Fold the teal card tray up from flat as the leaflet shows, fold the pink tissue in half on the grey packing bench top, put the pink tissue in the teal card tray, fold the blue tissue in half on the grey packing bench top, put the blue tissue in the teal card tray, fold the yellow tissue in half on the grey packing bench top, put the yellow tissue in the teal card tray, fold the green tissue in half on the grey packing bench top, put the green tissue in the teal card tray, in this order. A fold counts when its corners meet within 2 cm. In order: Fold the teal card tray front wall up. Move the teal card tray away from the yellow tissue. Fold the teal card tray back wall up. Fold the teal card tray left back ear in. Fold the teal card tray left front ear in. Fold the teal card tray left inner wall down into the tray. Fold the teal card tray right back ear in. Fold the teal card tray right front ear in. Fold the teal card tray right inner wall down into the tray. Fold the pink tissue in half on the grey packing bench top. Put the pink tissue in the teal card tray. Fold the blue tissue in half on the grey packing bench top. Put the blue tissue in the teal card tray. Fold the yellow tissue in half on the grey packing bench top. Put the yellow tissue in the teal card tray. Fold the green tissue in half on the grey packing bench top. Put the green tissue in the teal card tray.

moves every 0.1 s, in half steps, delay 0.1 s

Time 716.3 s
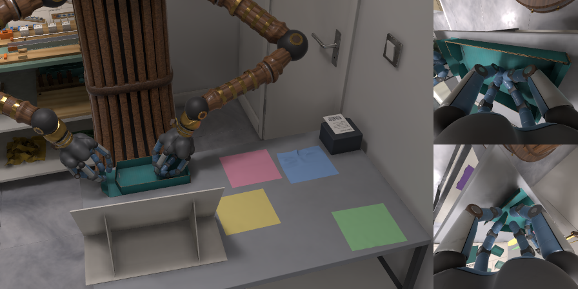C540 R396820592548587513584450521029t500475679i525500679m500525679r475500679e272718614 L446831606454588487542535584000t500504671i514498677m504486677r492493673e562741670

R515534504 Li487502493m496513492
R529520507
R535508508
R530500508498500501500 Lt500504503i488502494m496512493r505507499
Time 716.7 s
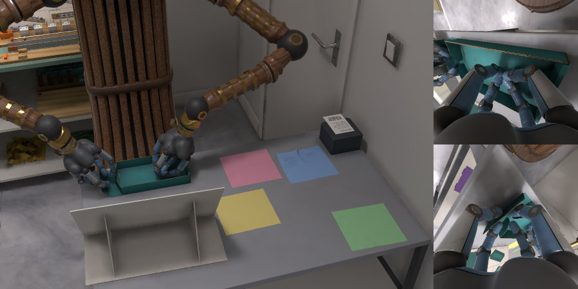C540 R399827593549586513584450521030t500475679i525500679m500525679r475500679e274723613 L446831606454588487542534584000t500504671i514498677m504486677r492493673e562741670

R519490506498500504500
R516488506498500511500t500503499e522484468
R517486508496498522500
R520484508491498533500t500507497
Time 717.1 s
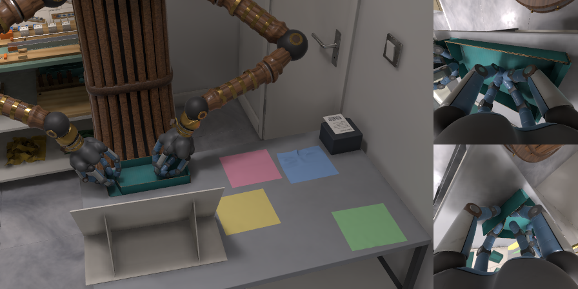C540 R402825594544589511586454522034t500471681i525500679m500525679r475501679e278723608 L446831606454588487542534584000t500504671i514498677m504486677r492493673e562741670

R525484507488500542500t500508497r500499500 Lt500503503i487502493m496513492r506507498
R526486509488500550500t500509497e615494414
R530486508486500553500t500509496i500499499e633534428
R533488509484500555500t500509496e643562443
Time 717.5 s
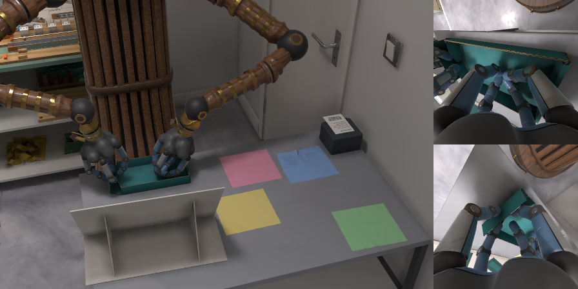C540 R405823594516599504595484525034t500472681i525501679m500525679r475500679e297718592 L446831606454588487542534584000t500504671i514498677m504486677r492493673e562741670

R534488511486500551500t500509496e651544447
R534488511489500541500t500509496e640510453
R515480504498500511500e551472475 Lt500504503i488502494m496512493r505507499
R489472498506500477500i500499501r500498500e441438502
